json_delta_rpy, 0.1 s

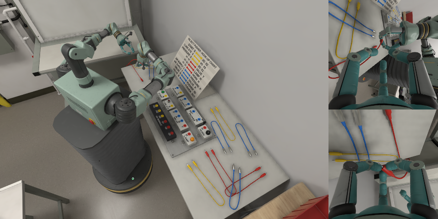R 568 131 87, 22 34 -91, -21 93 29, 10, tips 0 -13 131, 14 7 131, -10 5 130. L 581 246 156, -17 -89 -41, 10 -43 90, 29, tips 0 23 147, 19 -11 147, -19 -11 147. Base. Camera -249 -639 1044, 47 32 -82, 57 -82 0

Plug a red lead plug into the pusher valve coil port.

{"right": {"position": {"x": 1.9, "y": 1.6, "z": -0.1}, "rotation": {"roll": 0.3, "pitch": -0.2, "yaw": 0.2}, "grip": 0.00}, "left": {"position": {"x": 0.0, "y": -9.1, "z": -8.1}}}
